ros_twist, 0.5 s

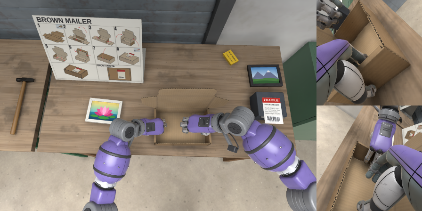R 591 -5 970, 1 -3 -100, 18 98 -2, 46, tips 15 16 124, 21 77 125, 4 77 125, -13 78 122. L 625 150 881, 28 -2 -96, -4 100 -3, 8, tips 13 -36 122, 27 -58 125, 4 -60 123, -12 -61 121. Base. Camera 444 139 1784, 30 0 -95, -1 -100 0

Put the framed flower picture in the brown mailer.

right_twist: {linear: {x: 0.000, y: 0.000, z: 0.000}, angular: {x: 0.00, y: 0.00, z: 0.00}}
right_gripper: {position: 0.047}
right_thumb: {thumb_x: 0.000, thumb_y: 0.000, thumb_z: 0.000}
right_index: {index_x: 0.000, index_y: 0.000, index_z: 0.000}
right_middle: {middle_x: 0.000, middle_y: 0.000, middle_z: 0.000}
right_ring: {ring_x: 0.000, ring_y: 0.000, ring_z: 0.000}
left_twist: {linear: {x: 0.000, y: 0.000, z: 0.000}, angular: {x: 0.00, y: 0.00, z: 0.00}}
left_gripper: {position: 0.033}
left_thumb: {thumb_x: 0.002, thumb_y: 0.027, thumb_z: 0.004}
left_index: {index_x: -0.008, index_y: -0.023, index_z: 0.000}
left_middle: {middle_x: 0.000, middle_y: -0.020, middle_z: 0.002}
left_ring: {ring_x: 0.000, ring_y: -0.019, ring_z: 0.000}
cmd_vel: {linear: {x: 0.000, y: 0.000}, angular: {z: 0.000}}
